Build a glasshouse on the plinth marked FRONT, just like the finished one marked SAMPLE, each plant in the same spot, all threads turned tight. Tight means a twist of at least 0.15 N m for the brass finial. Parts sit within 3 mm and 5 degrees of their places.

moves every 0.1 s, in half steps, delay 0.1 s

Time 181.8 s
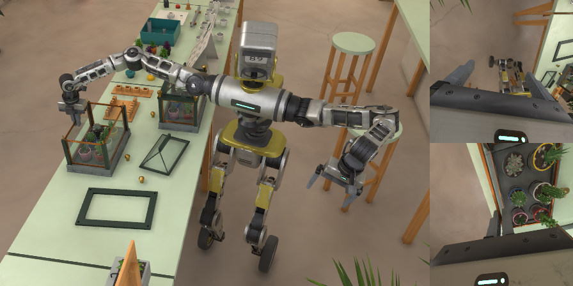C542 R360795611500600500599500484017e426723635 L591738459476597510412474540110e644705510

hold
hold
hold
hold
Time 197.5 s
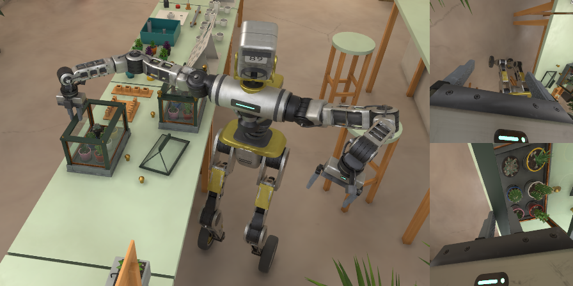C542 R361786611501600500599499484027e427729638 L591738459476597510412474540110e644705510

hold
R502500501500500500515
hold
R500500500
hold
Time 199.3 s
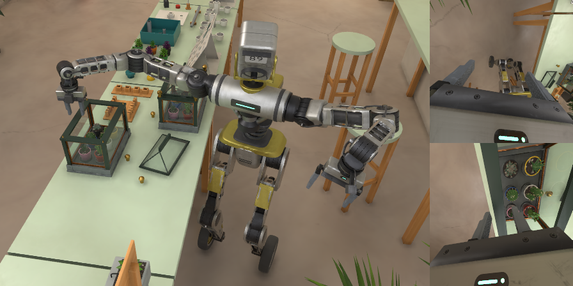C542 R363778611502600501600498500045e428728639 L591738459476597510412474540110e644705510

R544496488510410503500
R541502484509406505500e520488530
R537502479506406506500e519492527
R533502470505406507500e520492525
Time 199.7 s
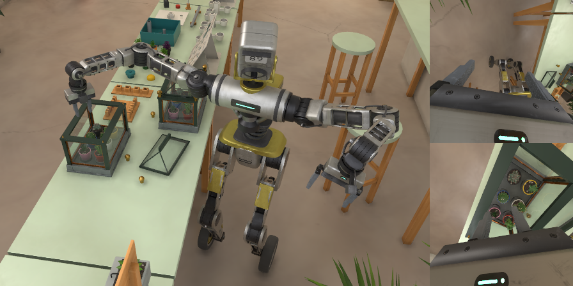C542 R372776608496600507580499560045e432724646 L591738459476597510412474540110e644705510

R534502464505406507500e518492521
R536500456502406508500e515494518
R537502450500406509500e515496518
R541502443498404508500e511502513
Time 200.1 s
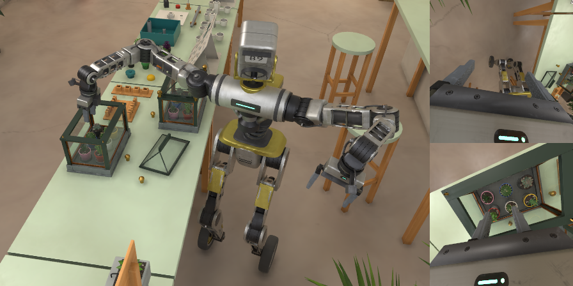C542 R379776600486599504520499598045e436723651 L591738459476597510412474540110e644705510

R549500438498404508500
R558500434496406507500
R566502432493406508500
R573506431493406508500
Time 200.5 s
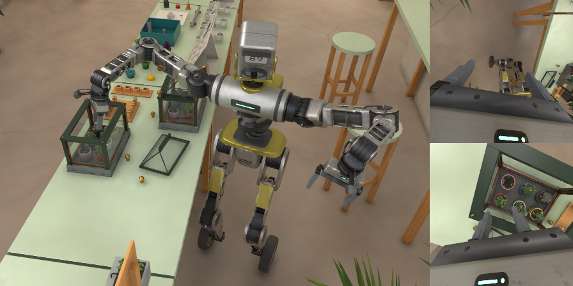C542 R390777587481598490450500587045e439723654 L591738459476597510412474540110e644705510

R580510435493408505500
R581526442492416502500e497514498
R578548452492424502500
R573570461493434501500
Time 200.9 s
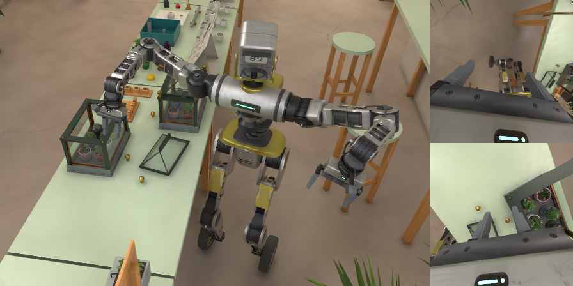C542 R407780573490596474406499535045e439724654 L591738459476597510412474540110e644705510

R566588468496442500500
R559596476496450500500
R555598483496456500500
R549590486497462498500
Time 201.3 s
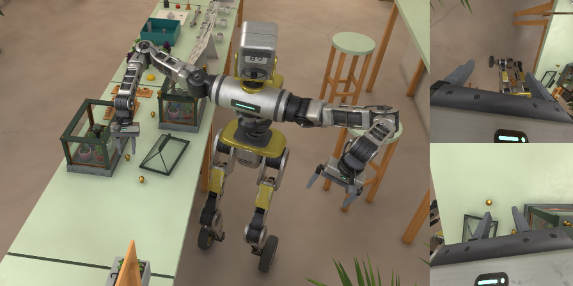C542 R422798565502595468400499491045e435726650 L591738459476597510412474540110e644705510

R543578490497468498500
R528554495498478499500
R517532498498488499500
R507514499498494499500
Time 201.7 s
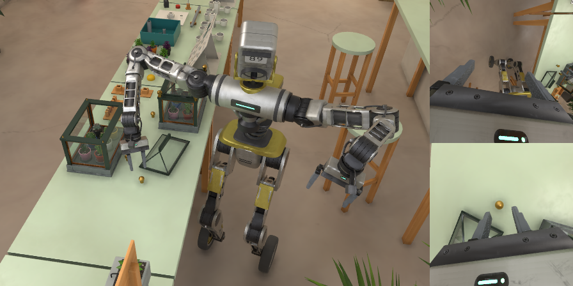C542 R431815563511594468406500467045e430728644 L591738459476597510412474540110e644705510

hold
R500500500
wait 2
R501506498
R502516497
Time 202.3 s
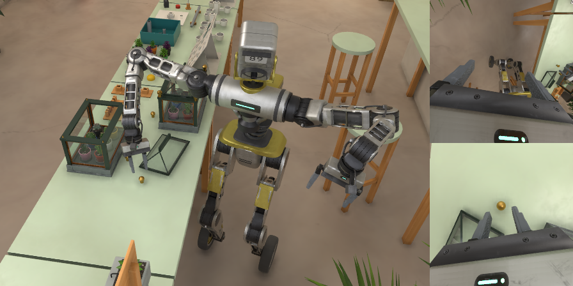C542 R432817563513594467407500464045e430729643 L591738459476597510412474540110e644705510

R505530491
R505542487502500501500
R503542486
R504536489
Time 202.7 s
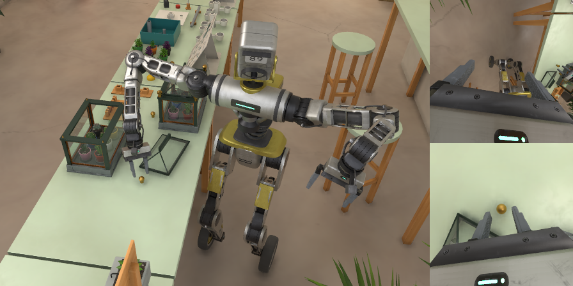C542 R433823561512594468407500464045e427731639 L591738459476597510412474540110e644705510

R504524493
R503512495
hold
hold
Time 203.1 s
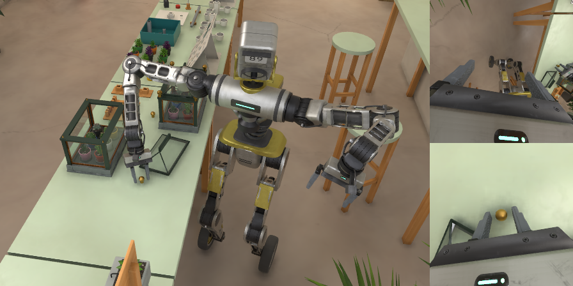C542 R434828559512594468407500464045e425734635 L591738459476597510412474540110e644705510

R500500500500500500460
R500500500500500500460
R500500500500500500470
hold
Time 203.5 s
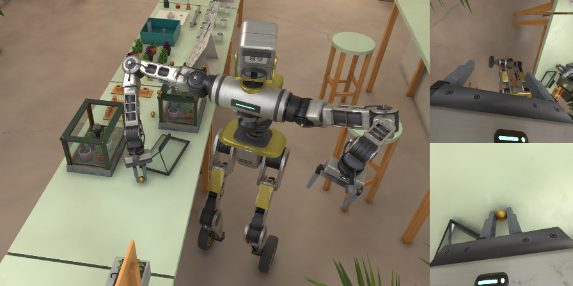C542 R434828559512594468407500464023e425734635 L591738459476597510412474540110e644705510

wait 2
R500492500
R499480502
R493460501500502500500
R486440501500504500500
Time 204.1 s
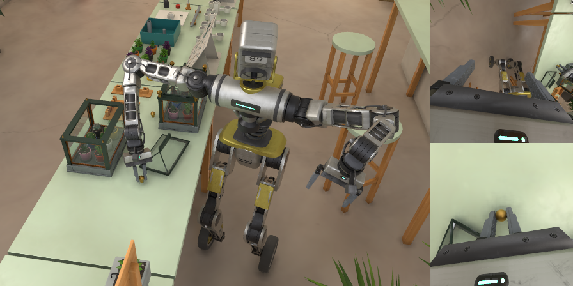C542 R433827559512594468407500464023e426733636 L591738459476597510412474540110e644705510

R475418504500506500500
R461404508500506500500e526484547
R448398510500510500500
R439398511500512500500
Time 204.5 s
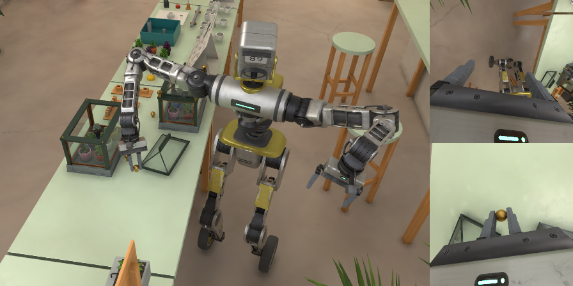C542 R428809560510594468405499468023e430729643 L591738459476597510412474540110e644705510

R432398515500512500500
R427400516500514500500
R419410517500516500500
R412422517500516500500
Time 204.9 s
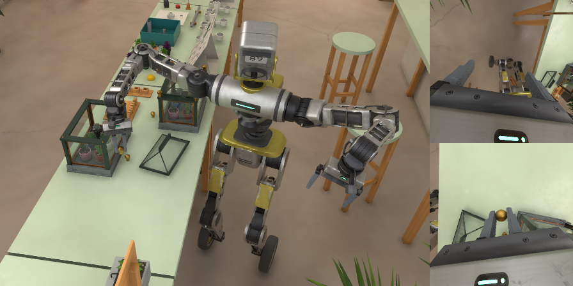C542 R413787563507594467403500477023e434727649 L591738459476597510412474540110e644705510

R401440520500518500500
R390460523500522500500
R383480524500524500500
R377494527502524501500
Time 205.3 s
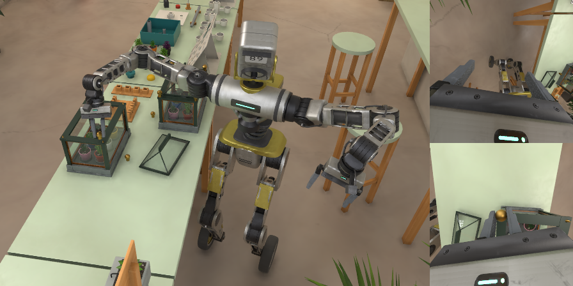C542 R392773568503594466400500491023e432728645 L591738459476597510412474540110e644705510

R376500529501524503500
R381506527501522503500
R402516523501518503500
R426522518501516503500
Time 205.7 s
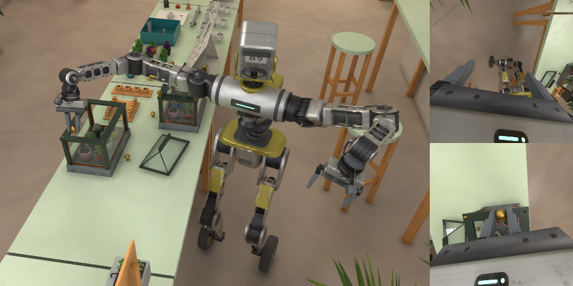C542 R366772574498594465400501508023e425731634 L591738459476597510412474540110e644705510

R452522512
R475520507502504501500
R490514501502502501500
hold
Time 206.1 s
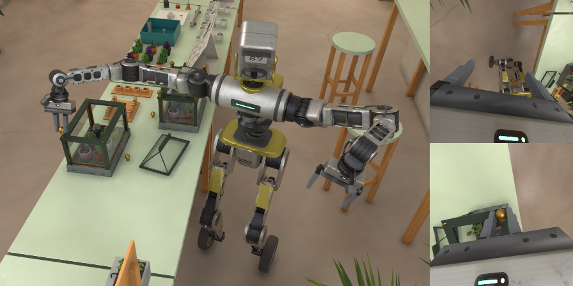C542 R355777577495594466401501516023e422734626 L591738459476597510412474540110e644705510

hold
hold
hold
R499502502
R501506503
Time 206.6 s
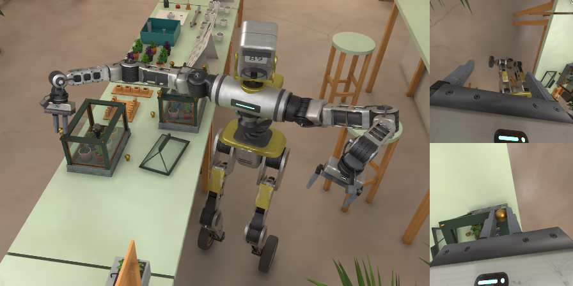C542 R354777577495594466401500516023e422734626 L591738459476597510412474540110e644705510

R502510501
R500512500
R500512500
R500510500
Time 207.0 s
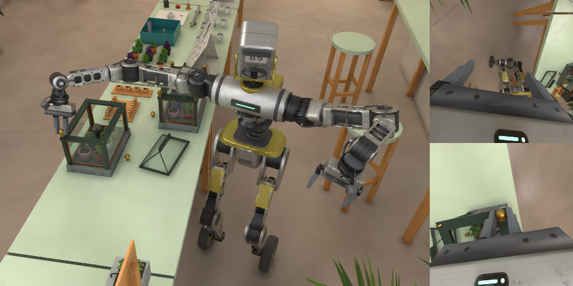C542 R354780577494594466401500516023e422734627 L591738459476597510412474540110e644705510

R500508500
R500510500
hold
hold
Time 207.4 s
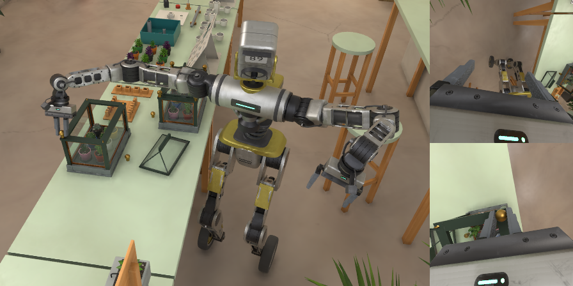C542 R354781577494594466401500516023e422734627 L591738459476597510412474540110e644705510

hold
R500502500500500500500
hold
hold
hold
R500500500
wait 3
R500500500500500500510
hold
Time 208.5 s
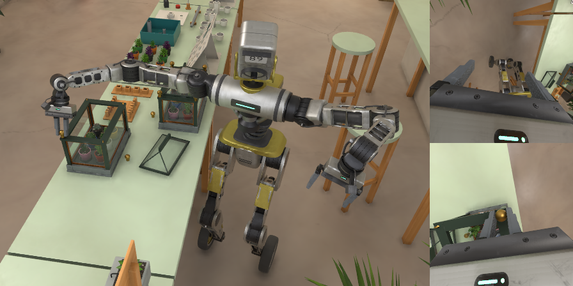C542 R354781577494594466401500516024e422734627 L591738459476597510412474539110e644705510

hold
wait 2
R500504500505500498500
R499508502514500499500
R499508502523500497500
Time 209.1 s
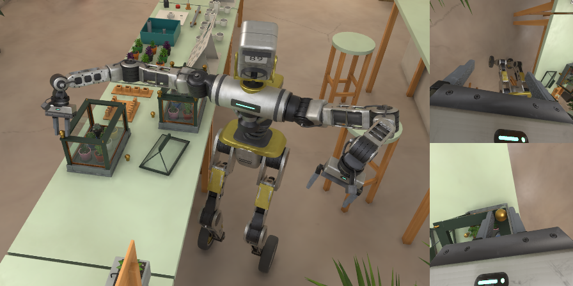C542 R355781577495594467401500516033e422734627 L591738459476597510412474540110e644705510

R501506503530500496500
R502504501532500495500
R501502503532500495500
R499502502525500496500
